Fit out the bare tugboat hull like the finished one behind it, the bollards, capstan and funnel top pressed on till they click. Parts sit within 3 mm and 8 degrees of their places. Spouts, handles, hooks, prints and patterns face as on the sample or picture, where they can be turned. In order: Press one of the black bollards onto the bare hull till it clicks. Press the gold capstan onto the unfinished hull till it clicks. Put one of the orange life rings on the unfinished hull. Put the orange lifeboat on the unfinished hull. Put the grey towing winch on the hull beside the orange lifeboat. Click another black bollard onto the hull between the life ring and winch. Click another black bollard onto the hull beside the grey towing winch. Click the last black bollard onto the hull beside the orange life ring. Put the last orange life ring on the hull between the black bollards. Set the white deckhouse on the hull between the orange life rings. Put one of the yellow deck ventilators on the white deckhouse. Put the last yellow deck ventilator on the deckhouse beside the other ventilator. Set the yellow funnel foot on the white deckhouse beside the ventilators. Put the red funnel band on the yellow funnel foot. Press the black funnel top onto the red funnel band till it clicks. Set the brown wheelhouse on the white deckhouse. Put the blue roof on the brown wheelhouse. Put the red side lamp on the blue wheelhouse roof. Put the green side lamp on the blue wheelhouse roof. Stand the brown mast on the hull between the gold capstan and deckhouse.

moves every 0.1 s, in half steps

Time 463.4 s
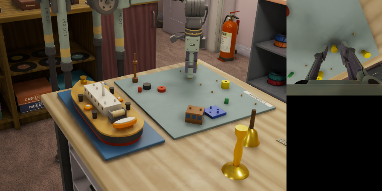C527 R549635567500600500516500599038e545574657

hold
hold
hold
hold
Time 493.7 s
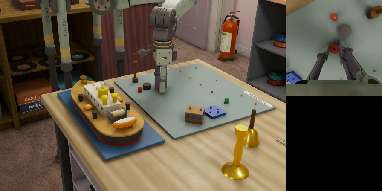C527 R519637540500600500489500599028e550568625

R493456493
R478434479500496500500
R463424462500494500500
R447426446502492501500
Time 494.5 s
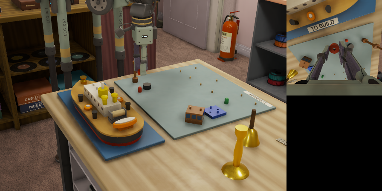C527 R500612521500600500478500598028e544554602

R427456426499490502500
R427462426499488502500
R427466426500488500500
R423470424498488499500
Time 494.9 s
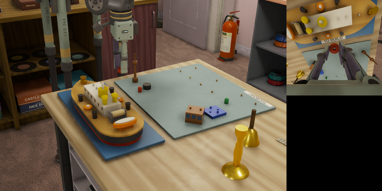C527 R485604505500600501471499596028e534549584

R425478428498488499500
R438494441497490501500
R452506452499492502500
R474520471
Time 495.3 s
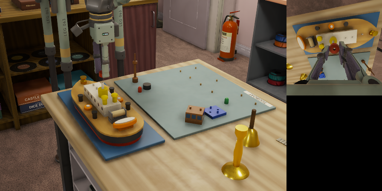C527 R473603494500600501464499593028e523548569

R489524488
R499520497
hold
hold
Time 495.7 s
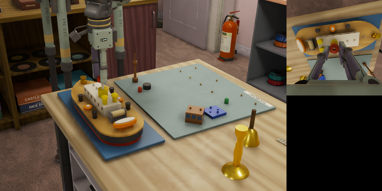C527 R472606493500600500464500593028e523550568

hold
R502502501
R502506501
R502508501
R500510500
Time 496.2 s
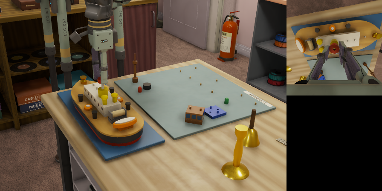C527 R472607493500600500464500593028e523550568

R500512500
R500512500
R500512500
R500512500
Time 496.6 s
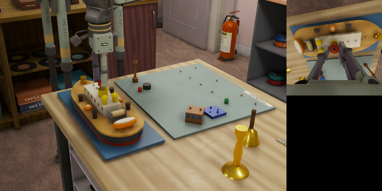C527 R472610493500600500464500593028e523551568

R500512500
R500512500
R500512500
R500512500
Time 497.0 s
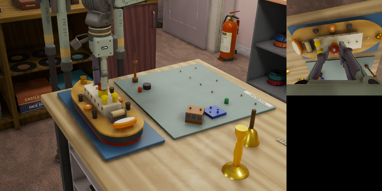C527 R472612493500600500464499593028e524553568

R500510500
hold
hold
R500500500
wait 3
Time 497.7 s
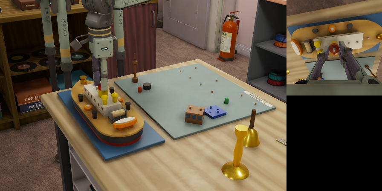C527 R472613493500600500464500593028e524553568

R500500500500500500513
hold
hold
hold
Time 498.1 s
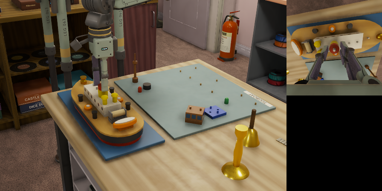C527 R472613493500600500464500593039e524553568

hold
hold
R500494500
R500478500
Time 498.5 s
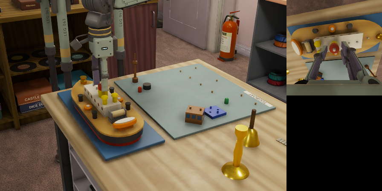C527 R472612493500600500464500593041e524553568

R504464505500498500500
R511464517
R521478533500494500500
R536494555500492500500
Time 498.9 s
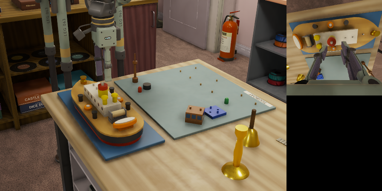C527 R475606498500600500462500592041e525550571

R547508574500490500506
R555518584500488500500
R556526586500486500500
R558534590503486499500
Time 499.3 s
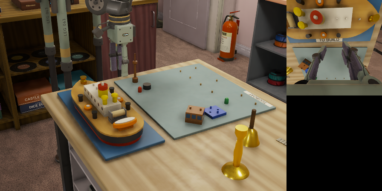C527 R487610515500600499454501589047e536549588

R556538589503488499500
R555538584502488501500
R554542583502488501500
R554548583502488501500
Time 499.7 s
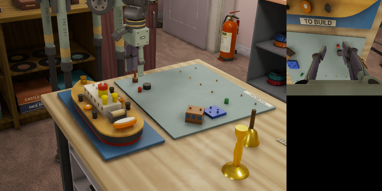C527 R498619532500600500446500584047e544552608

R549552575500490500500
R543554566501490498500
R530550548
R517544525503496499500
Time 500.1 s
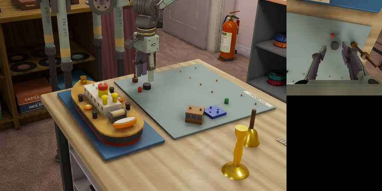C527 R506629544500600500442500581047e547557623

R506532509
R502516501
R500504500
hold
hold
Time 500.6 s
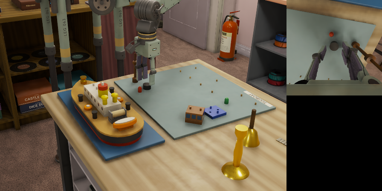C527 R506632545500600500441500581047e548558624

R500512500
R500522500
R500526500
R500520500
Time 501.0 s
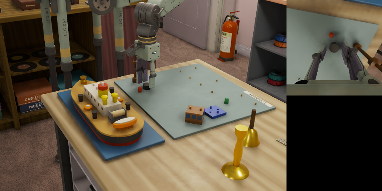C527 R506636545500600501441500581047e548560623

hold
hold
hold
R500500500499500502472
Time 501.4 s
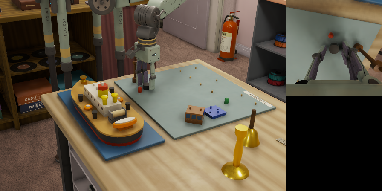C527 R506637545500600501441500581047e548561623

hold
hold
hold
hold
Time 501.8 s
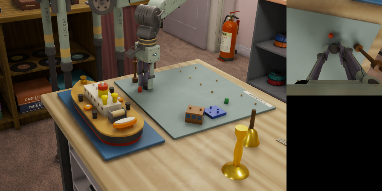C527 R506637545499600500441500581029e548561624

hold
hold
hold
R499488497
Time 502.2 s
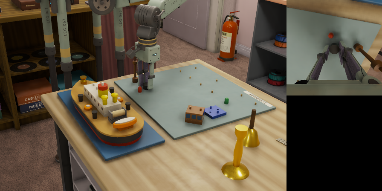C527 R506637545499600500441500581028e548561624

R498468496
R490446486500498500500
R481430471501496498500
R468426450501492498500
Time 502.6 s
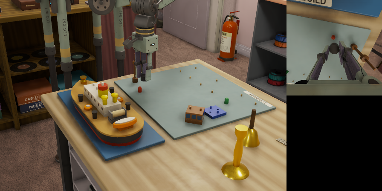C527 R503625540500600500439500580028e547556621

R460432436500490500500
R453438429500490500500
R451444425500490500500e479490412
R449448421498488499500e477508406
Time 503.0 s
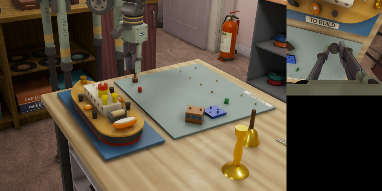C527 R494613526500600501434499575028e543550604

R448454418497488501500
R446458417500488500500
R444460414500488500500
R443468415498488499500
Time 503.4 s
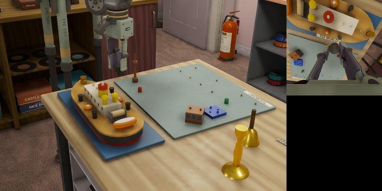C527 R484605511500600501428499569028e534548585

R446474417497488501500
R451486425497490501500
R461500439498492499500
R475514458498494499500
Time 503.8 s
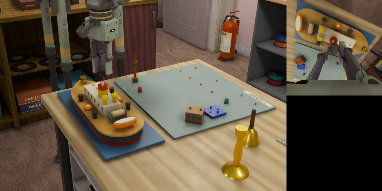C527 R473602494500600501423500564028e523547570

R490524479
R499524494
hold
hold
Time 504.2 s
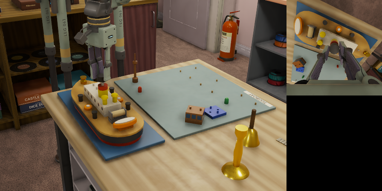C527 R472605493500600500422500563028e522549568

hold
R500502500
R502506501
R502510501
R502510501
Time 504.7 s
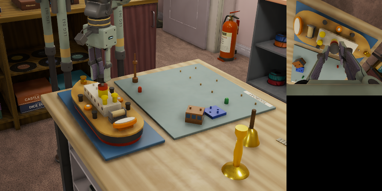C527 R472606493500600500422500563028e523549568

R500510500
R500512500
R500512500
R500512500
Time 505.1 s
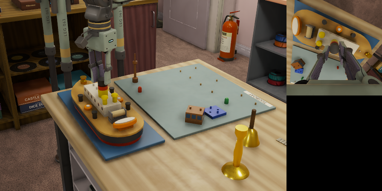C527 R472609493500600500422500563028e523550568

R500510500
R500514500
R500518500
R500524500
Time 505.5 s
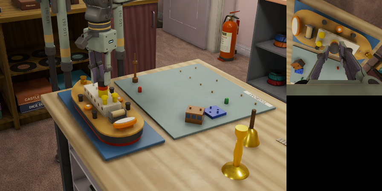C527 R472609493500600499422500563028e523551568

hold
R500526500
hold
hold
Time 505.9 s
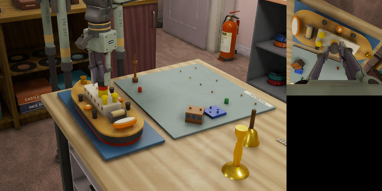C527 R472609493500600499422501563028e523551568

R500510500
R500500500
R500496500
hold
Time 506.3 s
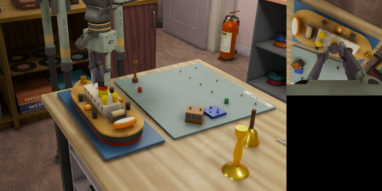C527 R472609493500600500422500563028e523551568

hold
hold
R500498500500500500513
hold
hold
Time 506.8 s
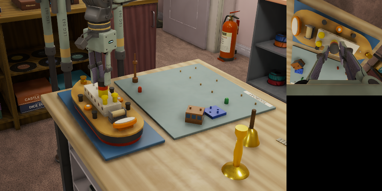C527 R472609493500600500422500563033e523551568

hold
hold
R500482500
R502460501
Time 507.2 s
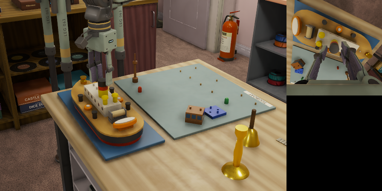C527 R472608493500600500422500563041e523550568

R516440501500498500500
R537432498500494500528
R564434497500490500500
R583444494500488500500
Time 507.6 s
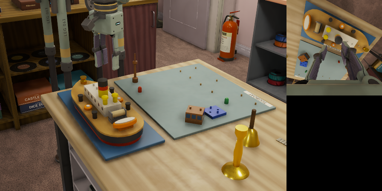C527 R479595493500600500420500560045e523545571

R599456495500486500500
R604468494500484500500
R610480495500484500500
R607490493500484500500
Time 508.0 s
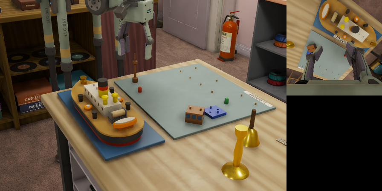C527 R500587491499600500414500551069e526543577

R609504494501484498500
R609514494501484498500
R604530494501484498500
R600544493498484499500
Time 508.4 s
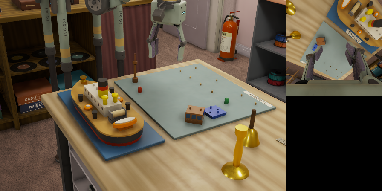C527 R523590490499600501409499541069e529546578

R587562495498488499500
R580576495498490499500
R561588494501490498500
R547598497501492498500
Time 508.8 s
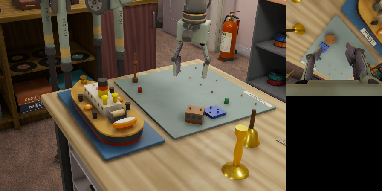C527 R539604489499600500406499533069e533555578

R527598499
R516588501498498499500
R506570499
R503550499
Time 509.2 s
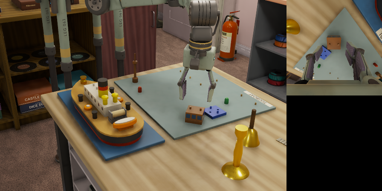C527 R543623489500600500405500531069e535563579

R501526498
hold
hold
hold
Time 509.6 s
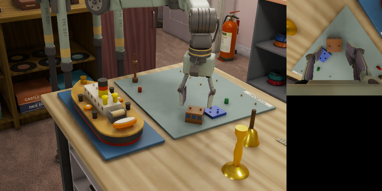C527 R543626489500600500405500531069e536565579

R500512500
R500524500
R500536500
R500536500
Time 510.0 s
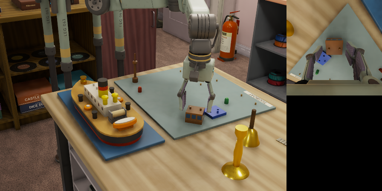C527 R543630489500600500405500531069e536567579

R500532500
R500522500
hold
hold
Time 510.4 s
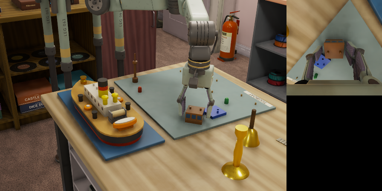C527 R543635489500600500405500531069e536569579

hold
R500500500500498500472
hold
R500500500500500500500
hold
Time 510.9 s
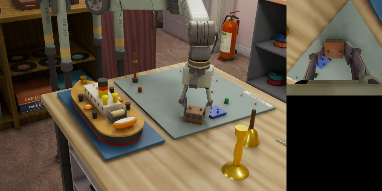C527 R543635489500600500405500531055e537569579

hold
hold
hold
hold
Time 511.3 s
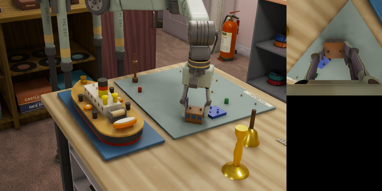C527 R543635489500600500405500531051e537569579

R500490500
R494472501
R481452504500506500500
R457440510500512500500
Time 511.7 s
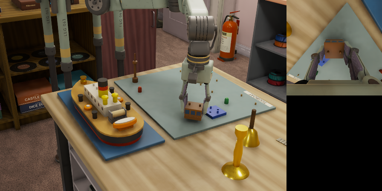C527 R542630489500600500405500532051e536567580

R435438515500518500500
R419438519500522500500
R408438521502526501500
R404442523502526501500
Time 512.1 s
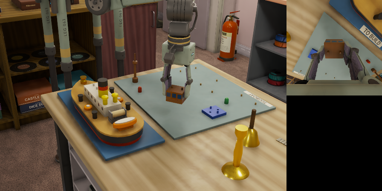C527 R526617493501600499411501546051e537559583

R405446522502526501500
R402448522502526501500
R401452524502528501500
R399454523502528501500
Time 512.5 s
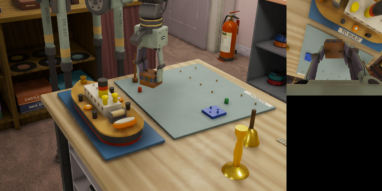C527 R506606498501600500422501562051e535552583

R399460523501528503500
R395464522501528503500
R394472524500530500500
R391478524500530500500
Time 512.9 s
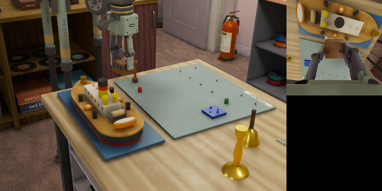C527 R488600502500600500433500575051e531547580

R397494523502528501500
R409514522502524501500
R432538516502518501500
R458558509499512502500
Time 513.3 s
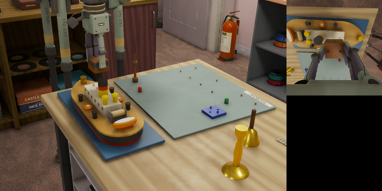C527 R467601507501600500450500586051e526547574

R481562504
R494552501
R500532500
hold
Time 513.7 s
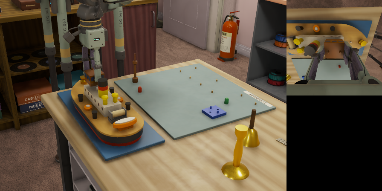C527 R464611508500600500452500588051e527552572

hold
R500500500
hold
R500502500
R500504500500502500500
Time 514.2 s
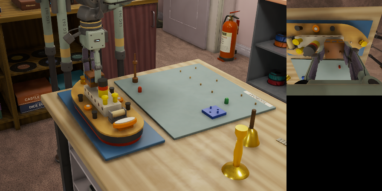C527 R464612508500600500452500588051e527552573

R500508500
R500510500
R500510500
R500510500
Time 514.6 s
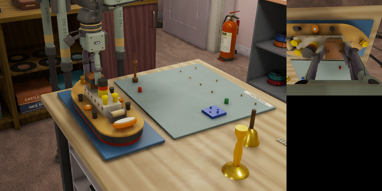C527 R464614508500600500453500588051e528553572

R500510500
R500510500
R500508500
hold
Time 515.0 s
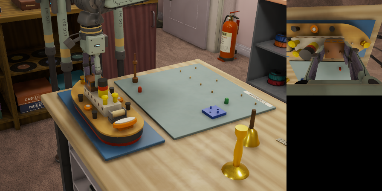C527 R464616508500600500453500588051e528554572

hold
R502502501500500500512
hold
hold
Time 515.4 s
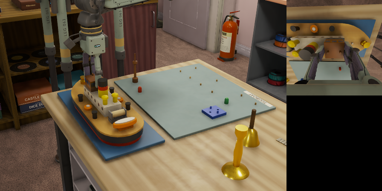C527 R464616508500600500453500588056e528554572

hold
hold
hold
R500486500
R500464500
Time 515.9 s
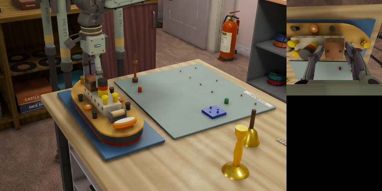C527 R464616508500600500453500588063e528554572

R506436499
R514416497
R535416497
R564430494
